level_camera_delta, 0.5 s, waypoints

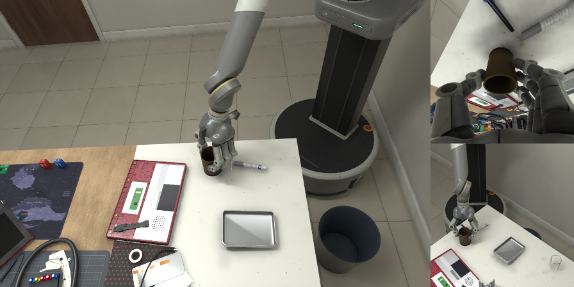R -102 855 584, -22 96 -20, 67 0 -74, 59, tips 0 -45 175, 30 29 177, 0 37 179, -30 29 177. Camera 927, -8 80 60, 99 11 0

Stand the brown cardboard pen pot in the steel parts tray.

R510473481501495501485t500508499i500499500m500489498r500499500
